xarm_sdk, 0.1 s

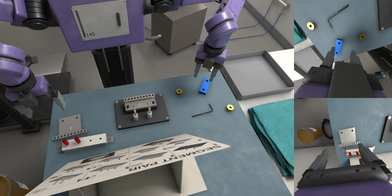R 440 -222 1041, 0 1 -100, -5 100 1, 94. L 383 348 1000, 1 -1 -100, -57 -82 1, 50. Base. Camera 817 40 1537, -57 10 -81, 21 98 -2
right.set_servo_cartesian([439.5, -221.6, 1041.4, 179.7, 0.0, -176.9])
right.set_gripper_position(849)
left.set_servo_cartesian([383.4, 348.2, 1000.0, 179.7, -0.7, -34.7])
left.set_gripper_position(449)
base.move(0.0, 0.0, 0.0)

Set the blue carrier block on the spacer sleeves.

right.set_servo_cartesian([440.1, -222.3, 1041.1, 179.7, 0.0, -176.9])
right.set_gripper_position(850)
left.set_servo_cartesian([372.1, 378.0, 962.9, 180.0, 0.4, -38.2])
